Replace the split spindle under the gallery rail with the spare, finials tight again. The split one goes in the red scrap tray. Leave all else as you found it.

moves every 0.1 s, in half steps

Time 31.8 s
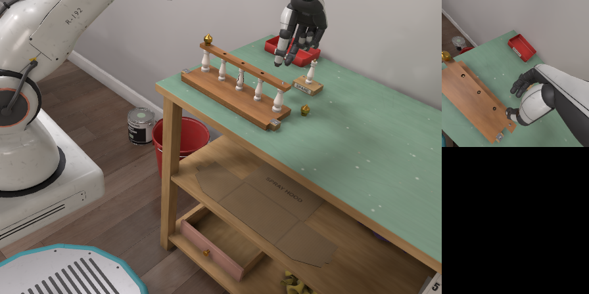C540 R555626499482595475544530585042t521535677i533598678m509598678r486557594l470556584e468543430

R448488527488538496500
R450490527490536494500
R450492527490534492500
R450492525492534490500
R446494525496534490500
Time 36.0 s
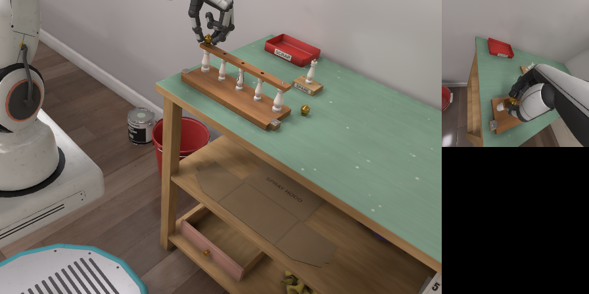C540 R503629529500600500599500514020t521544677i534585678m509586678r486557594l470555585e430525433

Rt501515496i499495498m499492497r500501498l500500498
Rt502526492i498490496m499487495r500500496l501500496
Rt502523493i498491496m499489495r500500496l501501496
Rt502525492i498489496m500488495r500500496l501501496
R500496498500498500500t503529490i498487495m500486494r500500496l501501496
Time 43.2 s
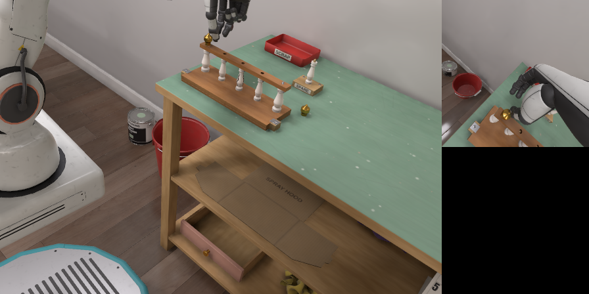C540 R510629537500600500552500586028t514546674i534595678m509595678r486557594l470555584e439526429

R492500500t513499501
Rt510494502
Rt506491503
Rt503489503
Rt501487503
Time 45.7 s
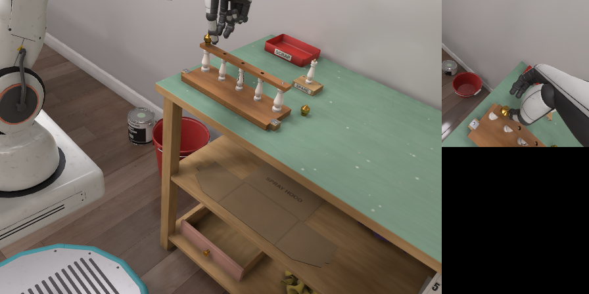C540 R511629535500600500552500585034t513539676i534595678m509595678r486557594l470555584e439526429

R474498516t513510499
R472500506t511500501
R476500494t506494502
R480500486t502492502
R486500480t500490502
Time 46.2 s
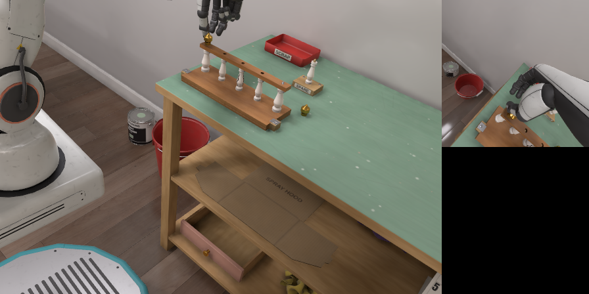C540 R504629537500600500552500585024t528550674i534595678m509595678r486557594l470555584e436524428

R494498478t497488502
R504500476t494487502
R512500476t492489502
R520498482t489491502
R526498490t487496501
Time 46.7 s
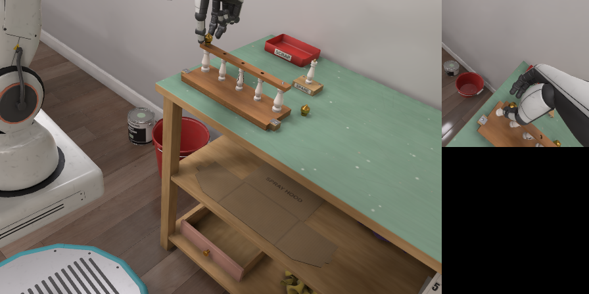C540 R505629532500600500553500585043t528531678i534595678m509595678r486557594l470555584e435523426

R526498500t488502499
R524496508t492508498
R514496516t497510498
R506496520t502511499
R500496514t505511499
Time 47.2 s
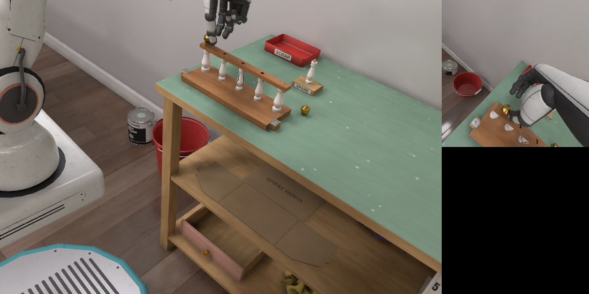C540 R510629534500600500552500585043t511531677i534595678m509595678r486557594l470555584e438525428

Rt509511499
R496498504t511510499
R496498502t512507500
Rt513504500
Rt513501501
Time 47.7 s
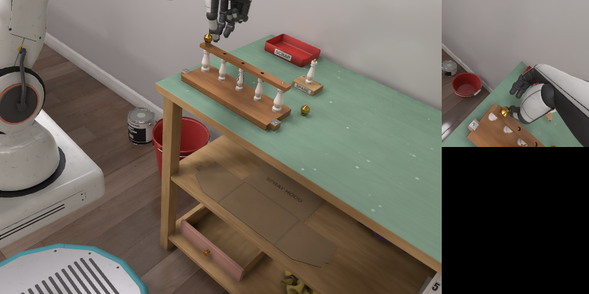C540 R511628535500600500552500585030t515544675i534595678m509595678r486557594l470555584e439525428

Rt513497501
Rt512494502
Rt511491502
Rt510488503
Rt509486503
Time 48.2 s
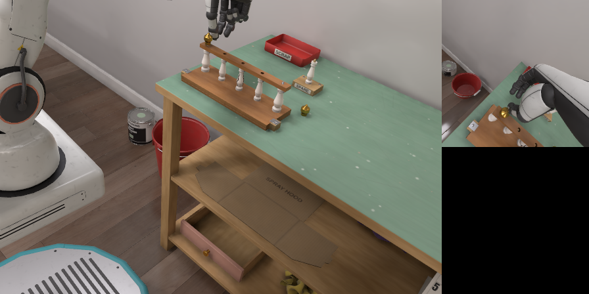C540 R511628536501600500552500585025t522549674i534595678m509595678r486557594l470555584e439525429

Rt508483503
Rt508481503
R486502502t508479503
R482502508t508478504
R474502510t508477504
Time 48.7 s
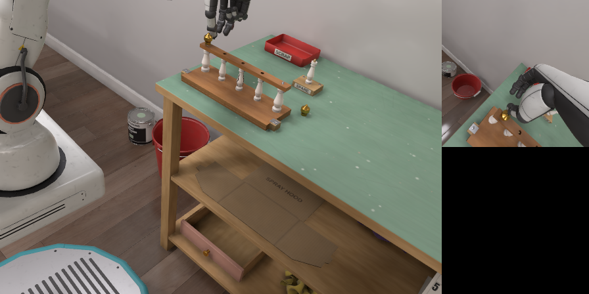C540 R510628538501600500552499585028t525546675i534595678m509595678r486557594l470555584e439526429

R470504504t506475504
R470506492t503475503
R476506484t497477502
R486500482t495490500
R494496480t493509499
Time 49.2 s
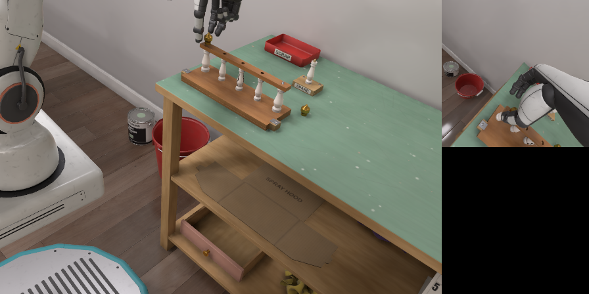C540 R504628536500600500552500585054t528520678i534595678m509595678r486557594l470555584e436524427

R500498478t493516499
R508498480t495515499
R514498484t497510499
R522496490t496509498
R526496498t495511498
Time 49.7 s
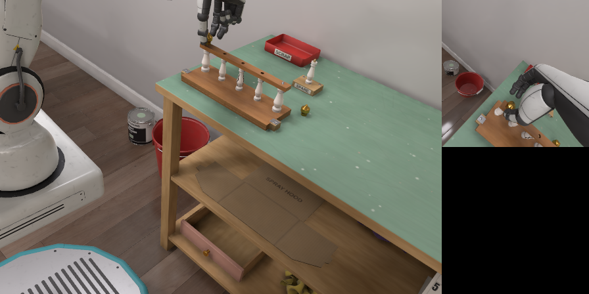C540 R506629532500600500553500585045t524528678i534595678m509595678r486557594l470555584e436523425

R526496506t495514498
R528496510t496517497
R532498510t502516497
R516500488t504509498
R491498460t503498501
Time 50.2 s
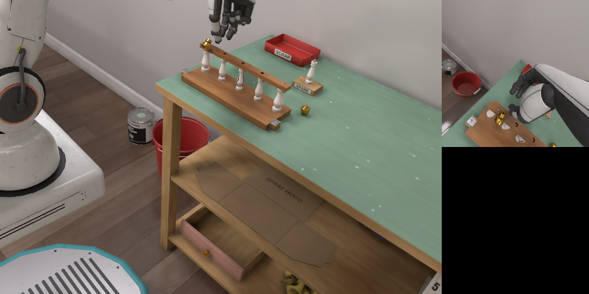C540 R512629531500600500552500585027t520546674i534595678m509595678r486557594l470555584e439525427

R463496461t502493502
R444494489t501492502
R454498505
R478498504
hold
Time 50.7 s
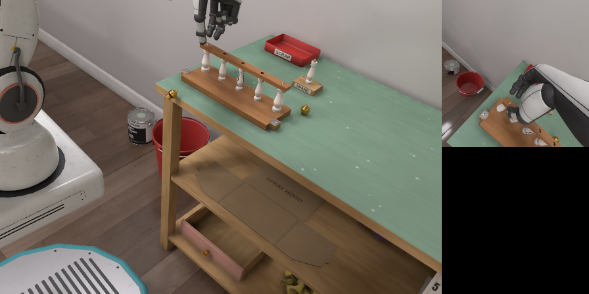C540 R503628529500600500553500585036t521538677i534595678m509595678r486557594l470555584e433521422

hold
hold
R500498498
hold
R500498498
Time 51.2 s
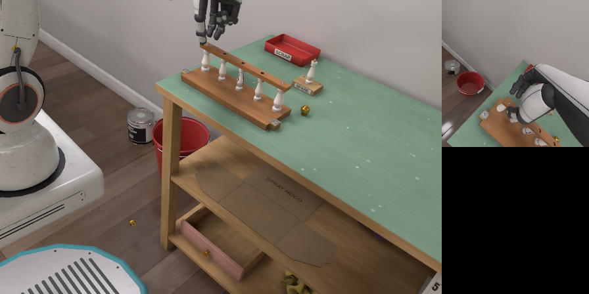C540 R503628529500600500553500585036t521538677i534595678m509595678r486557594l470555584e433521423

hold
hold
hold
hold
hold
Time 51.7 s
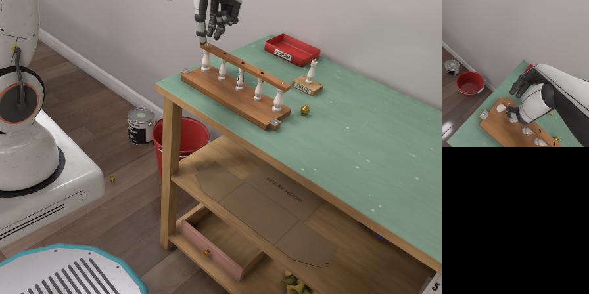C540 R503628529500600500553500585036t521538677i534595678m509595678r486557594l470555584e433521423

hold
R500498498500508500500
R498498496500516500500
R498500496500520500500
R498498496500522500500
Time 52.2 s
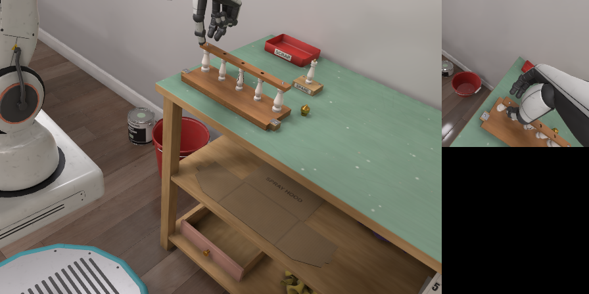C540 R503629529499600500562500578036t521538677i534595678m509595678r486557594l470555584e432521423

R500498498500524500500
R500496498500526498500
R500498498498530498500
R498498498498532498500
R500498498500538498500
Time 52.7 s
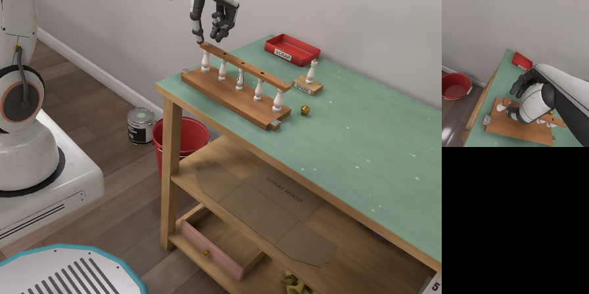C540 R503628528500600500582500558036t521538677i534595678m509595678r486557594l470555584e431521424

R500498498500544500500
R500498498498554500500
R500498498498564498500
R498496498498568498500
R498498498498570498500
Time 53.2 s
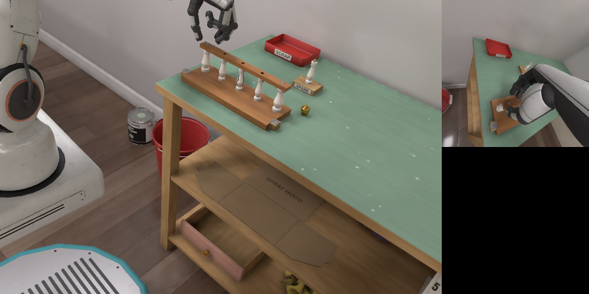C540 R503628528500600501600500505036t521538677i534595678m509595678r486557594l470555584e430525432

R498500498496570500500
R498500498496566500500
R496500498498556500500
R496500498498544502500
R498500496498524502500
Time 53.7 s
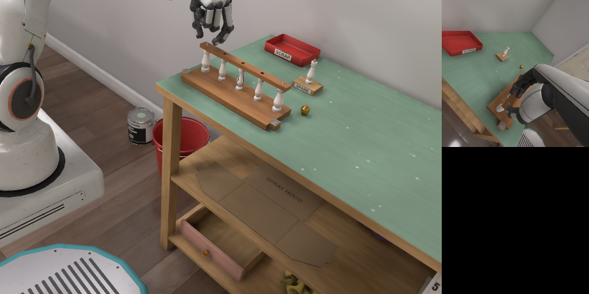C540 R503628529500600501589500454036t521538677i534595678m509595678r486557594l470555584e433534446

hold
hold
hold
R500502498t500504500i500496500m500498500
R500502498t500506500i500494500m500496500
Ri500494500m500496500
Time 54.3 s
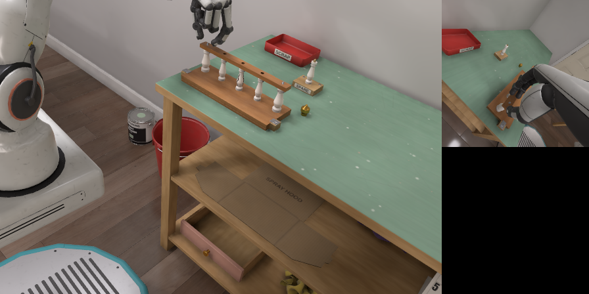C540 R503629528500600500589500454030t521541677i534592678m509593678r486557594l470555584e434535447

Rt500505500i500494500m500496500
Rt500504500i500494500m500496500
Rt500504500i500494500m500496500
Rt500504500i500493499m500495500
Rt500504500i500493499m500496500
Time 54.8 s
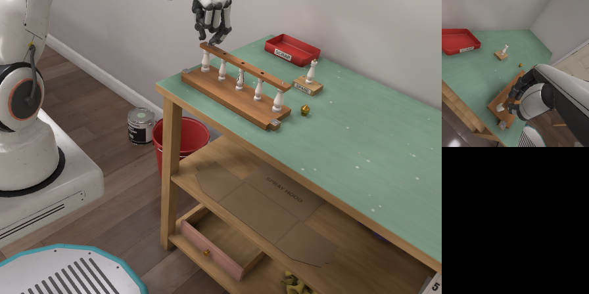C540 R503629528500600500589500454015t521548677i534582678m509587678r486557594l470555584e434535447

Rt500505500i500494500m500495500
R498498498500498500500t500505500i500496500m500495500
R500500498500478500500t500505500i500495500m500495500
R500498496500454500500t500505500m500495500
R500496494502440500500t500505500m500495500
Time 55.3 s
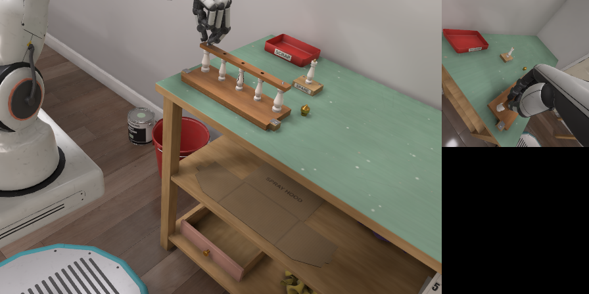C540 R503629529500600499595500470000t521555677i534574678m508579678r486557594l470555584e432532444

R500496496502432500500t500504500m500495500
R500498498502428500500t500501500m501500500
R498498498502428502500t500506498i499497499m500498499r500501499l500500499
R500498496502432502500t501513496i498494498m500495498r500500496l500501497
R500496496504438500500t502519493i497491497m499491496r500500496l501500496
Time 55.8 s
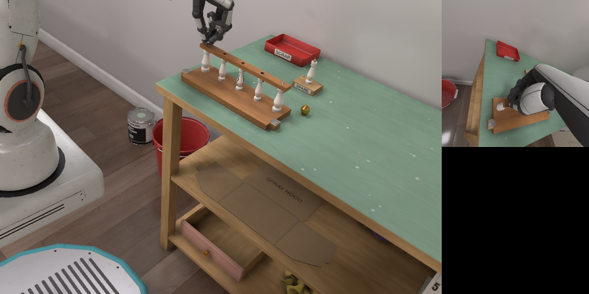C540 R503629529499600498596501528000t521559676i534573678m509575677r486557593l470555584e430523429

R500496496504446500500t501512496i498494498m500496498r500500496l501501496
R500496496504454500500t501503499i499498499m500500499r500500496l501501496
R500496498502462502500t501501499i500499499m500501500r500500496l501501496
R500496496502468502500t500501499r499501496l500500497
R500496498502472500500l500501498
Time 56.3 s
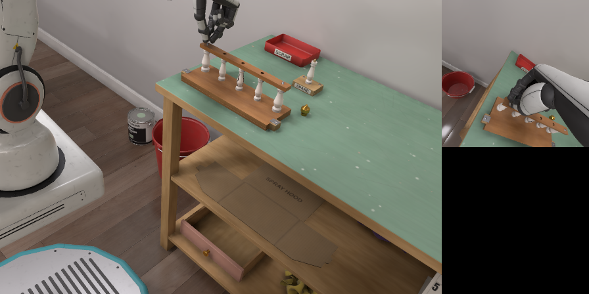C540 R503629529500600499572501569000t521560676i534573678m509575677r486557586l470557577e431521424

R500498496502474500500r499502499l500501500
R500498498502476502500l500500501
R500498498502476502500
R500496498502476502500t501503500r500501500
R498498496502474502500
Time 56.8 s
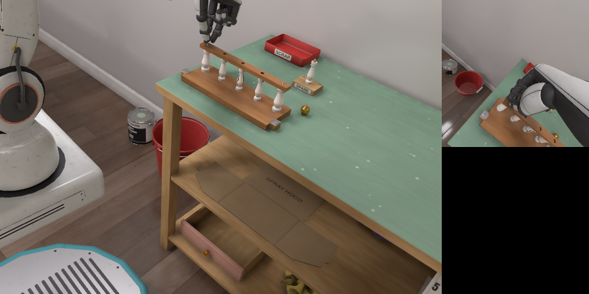C540 R503629529500600499554500584000t521560676i534573678m509575677r486559585l469557577e433522423

R498498498502474500500r500500501
R500498498502474500500
R500498498500472502500
R500496496500468502500m500499500
R498496498502464502500
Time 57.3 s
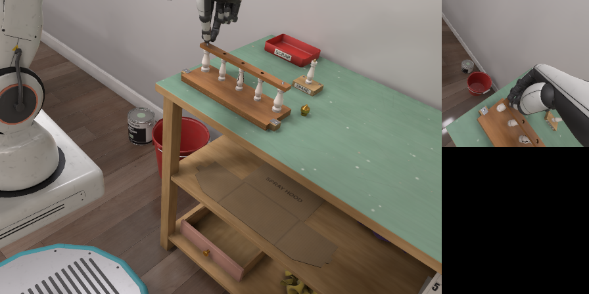C540 R503628529500600499529501596000t521560676i534574678m509575677r486558586l469557578e437523424

R498496498502462502500
R500498498502456500500
R500498498502452500500
R500498496500448502500
R498496496500442502500
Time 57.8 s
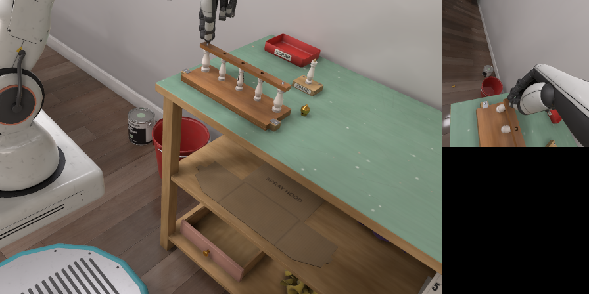C540 R503628529501600500486500599000t521560676i534574678m509575678r486558586l469557578e445527428

R500498496500438502500
R500498496500434502500
R500500496498432504500
R500500496498432504500
R500502496498434502500
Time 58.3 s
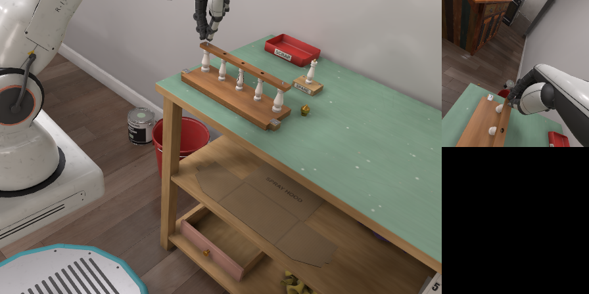C540 R503628529501600501435500576000t521560676i534574678m509575678r486558586l469557578e457540438

R500500496498438502500
R500500496496448502500
R498500498496460502500
R498500498496478500500
hold
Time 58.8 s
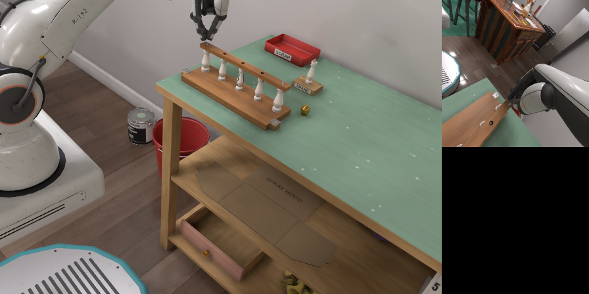C540 R503628529500600501407500537000t521560676i534574678m509575678r486558586l469557578e464553447

hold
hold
R502484500
R508474504500502500500
R520488516500514500500
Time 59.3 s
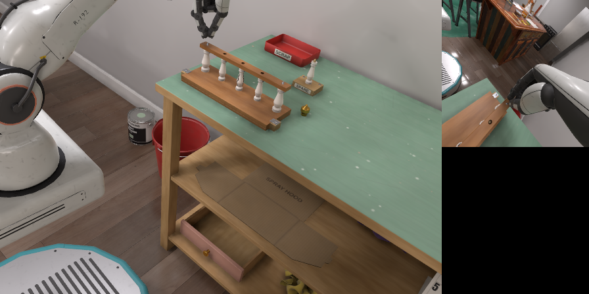C540 R503626529500600500407500537000t521560676i534574678m509575678r486558586l469557578e464555448

R532512526500528500500
R538534535500542500500
R541544539502552500500
R540552537502558498500
R538558535502562498500
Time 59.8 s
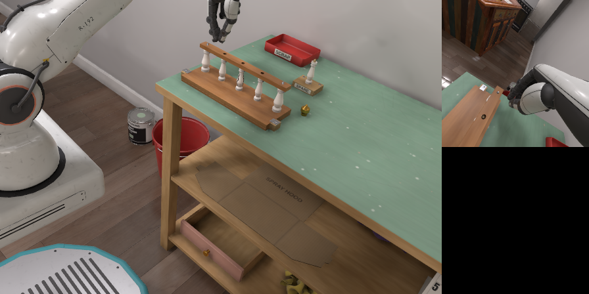C540 R513634539499600498430500571000t521560676i534574678m509575678r486558586l469557578e468559448

R530558526504556496500
R524560518504548496500
R514562510504532496500
R508562506504516496500
R502550502
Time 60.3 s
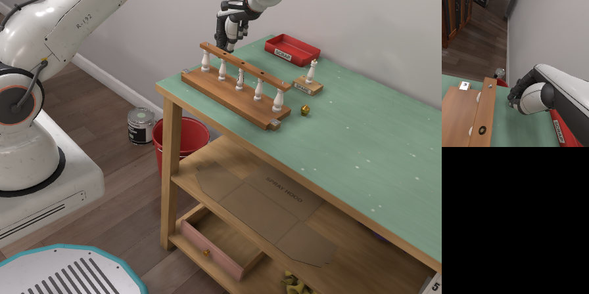C540 R519651544499600499460500591000t521560676i534574678m509575678r486558586l469557578e467557448

R500532498
R498516496
R500506498
hold
R500500498
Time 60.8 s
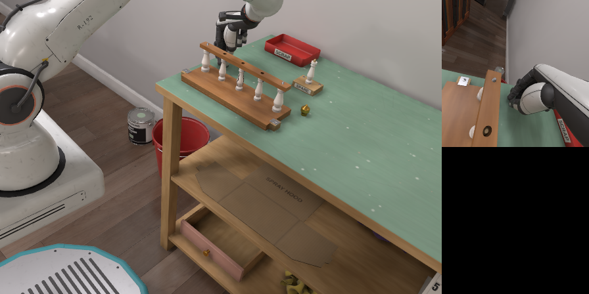C540 R519656545500600500460500592000t521560676i534574678m509575678r486558586l469557578e467558448

hold
hold
R498480498
R498460498
R496436498
R492422498
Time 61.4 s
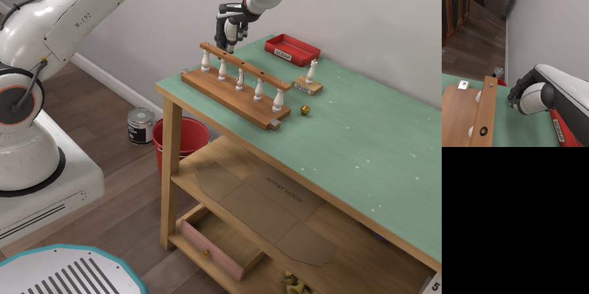C540 R519649544500600500460500592000t521560676i534574678m509575678r486558586l469557578e466555447

R474404502502498498500
R448398505504496498500
R416414509504494498500
R390444511504492500500
R376478512504492502500
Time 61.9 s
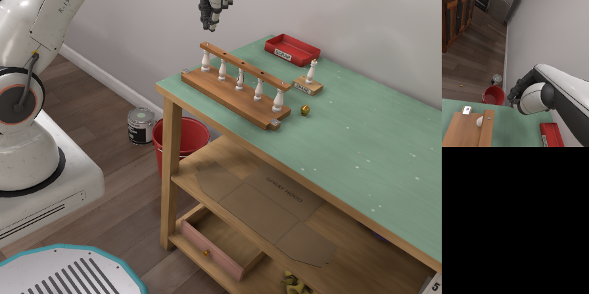C540 R501627547502600504456497590000t521560676i534574678m509575678r486558586l469557578e453539441

R374502512504492504500
R372520512504492506500
R374530512502492506500
R376540512502492504500
R378546514502492504500
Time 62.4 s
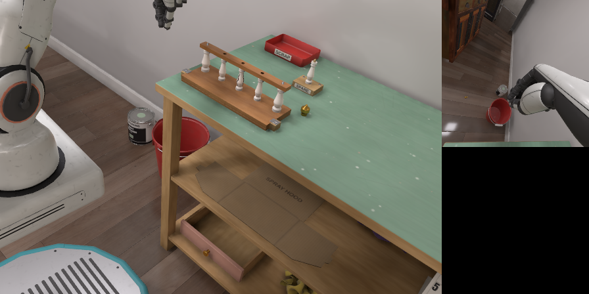C540 R466633551498600507450493586000t521560676i534574678m509575678r486558586l469557578e439531439

R380548512500492504500
R382550512500492504500
R382552512500492502500
R380554512500492502500
R382554512502492500500
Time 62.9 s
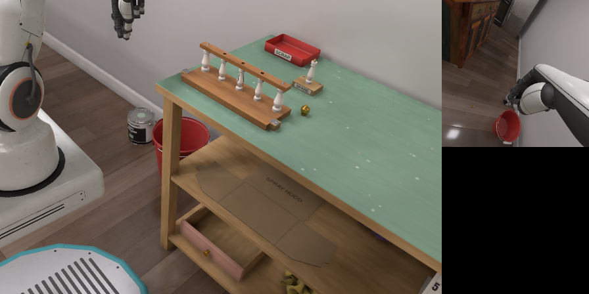C540 R437646555497600505444494583000t521560676i534574678m509575678r486558586l469557578e430531444

R380556512502492500500
R384558512502492498500
R388562512500492498500
R390572513500494498500
R400578513500494498500
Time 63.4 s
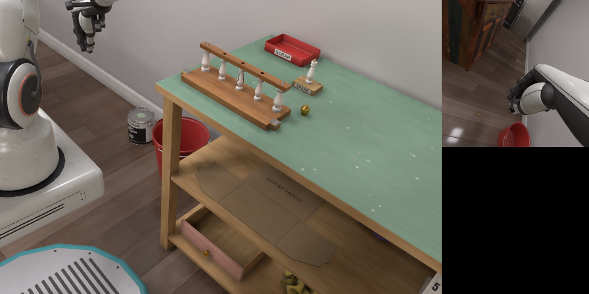C540 R402665559498600504438496578000t521560676i534574678m509575678r486558586l469557578e419537454

R414586509498494498500
R434584509498494498500
R456576505498496500500
R476564504498496500500
R490546504
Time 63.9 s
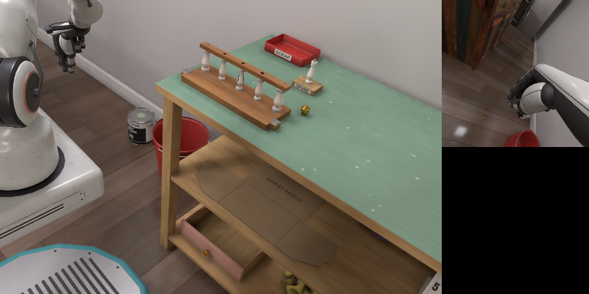C540 R385686561501600499434501575000t521560676i534574678m509575678r486558586l469557578e412550466

R498528502
R500512500502502502500
hold
hold
hold
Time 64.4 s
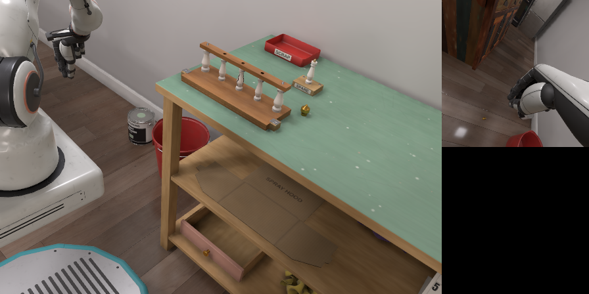C540 R385691561500600500434500575000t521560676i534574678m509575678r486558586l469557578e412553468

hold
hold
Rt500494501i501509503m500498498
Rt501479504i501530506m498484478r500500501l501500501
Rt497449504i496548504m499481452r500500503l501500502
Rt500439499i489560496m500489441r500499506l501498504
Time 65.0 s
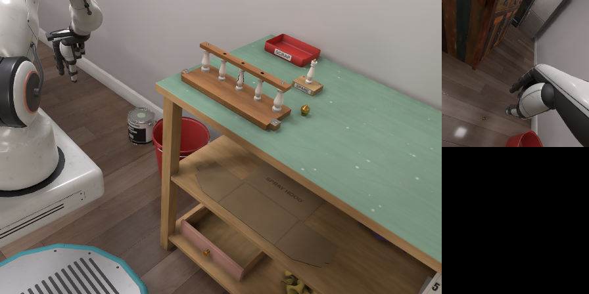C540 R385691561500600500434500575037t520526682i533612684m507556640r486558588l470557579e412553468

Rt502459498i491539495m501501456r500499507l500499506
Rt501471494i492526493m501504480r500499504l500498504
Rt500485496i496510497r500500502l500500502
Rm501503496l501500501
hold
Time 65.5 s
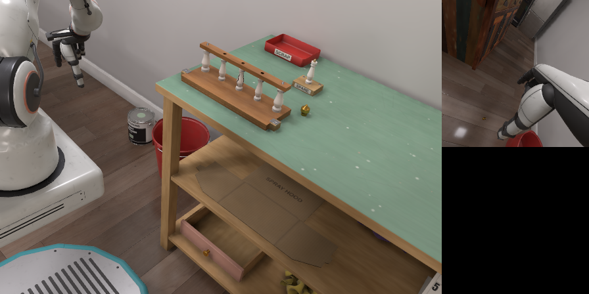C540 R385691561500600500434500575098t521485675i522649676m509561607r486557594l470555584e412553468

Ri499500500
Rm500500499
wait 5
R500504498
R500510498e500514500
R500518498e500522500
